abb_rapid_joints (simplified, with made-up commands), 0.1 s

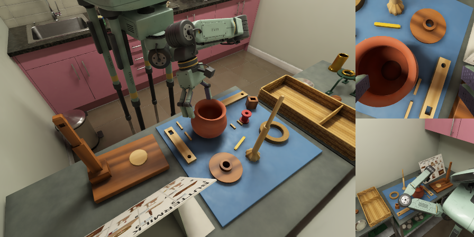R joints -46 106 60 129 82 99 -97, 612 -130 181, 41 -3 -91, 17 -98 10, 120. Torso joints 619. Base. Camera 910 -485 622, -52 44 -73, 67 74 -4
MoveAbsJ [-46.2,105.9,59.8,128.8,82.5,99.4,-96.5], v10, fine, tool0;
g_MoveTo 119.7;
Set_torso [619.1];
Set_base [0.0,0.0,0.0];

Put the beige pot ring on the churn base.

MoveAbsJ [-51.7,106.0,62.2,123.4,80.3,97.8,-90.4], v300, fine, tool0;
Set_torso [617.0];
